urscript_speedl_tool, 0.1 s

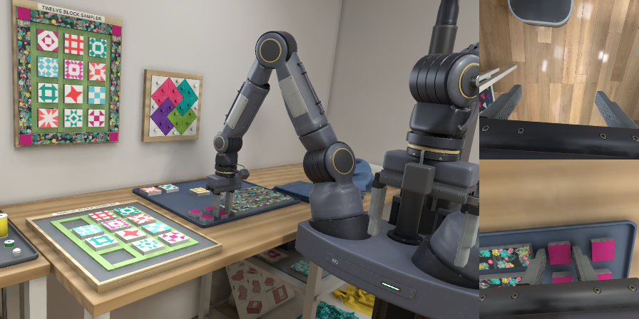R -19 399 1135, 0 100 0, -70 0 -71, 39. L 267 192 499, 0 100 0, 70 0 -71, 110. Base. Camera 421, 2 19 98, 100 -9 0

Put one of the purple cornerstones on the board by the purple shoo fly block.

speedl(in_tool([0.000, 0.000, 0.000, 0.00, 0.00, 0.00]), a=5) # right
rq_move(195) # right
speedl(in_tool([0.000, 0.000, 0.000, 0.00, 0.00, 0.00]), a=5) # left
rq_move(0) # left
set_base([0.000, 0.000, 0.00])
